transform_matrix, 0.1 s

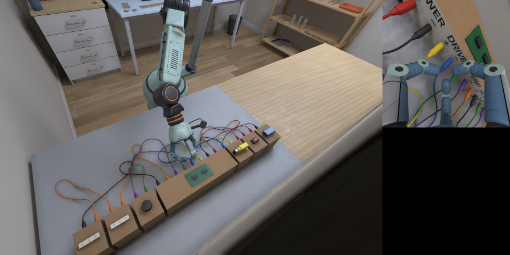R 597 -250 53, 70 0 -72, 33 -89 32, 24, tips 0 -20 133, 17 10 132, -17 10 132. Base. Camera 845 -448 636, -50 38 -78, 54 84 6
matrix: 0.636 0.331 0.697 0.597 0.460 -0.888 0.002 -0.250 0.619 0.320 -0.717 0.053; gripper: 0.024; thumb: 0.000 -0.020 0.133; index: 0.017 0.010 0.132; middle: -0.017 0.010 0.132
base: 0.000 0.000 0.000

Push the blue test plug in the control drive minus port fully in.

matrix: 0.636 0.330 0.698 0.598 0.459 -0.888 0.001 -0.249 0.621 0.320 -0.716 0.050; index: 0.017 0.010 0.133
